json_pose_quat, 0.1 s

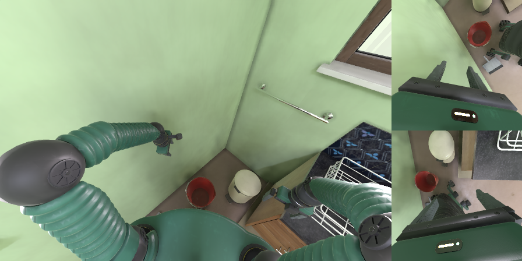R 276 -343 966, 0 0 -100, -45 -89 0, 110. L 480 211 1010, 31 1 -95, -95 -3 -31, 61. Base. Head 8 50. Camera 109 11 1641, 64 9 -77, 14 -99 0
{"right": {"position": [0.276, -0.343, 0.966], "rotation": [0.001, 0.973, -0.230, -0.002], "gripper": 0.110}, "left": {"position": [0.480, 0.211, 1.010], "rotation": [0.111, -0.709, 0.687, -0.109], "gripper": 0.061}, "base": [0.000, 0.000, 0.000], "head": [0.141, 0.872]}

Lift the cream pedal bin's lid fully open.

{"right": {"position": [0.276, -0.342, 0.966], "rotation": [0.001, 0.973, -0.230, -0.001]}, "left": {"position": [0.480, 0.212, 1.010]}, "base": [-0.007, -0.003, -0.034], "head": [0.139, 0.872]}
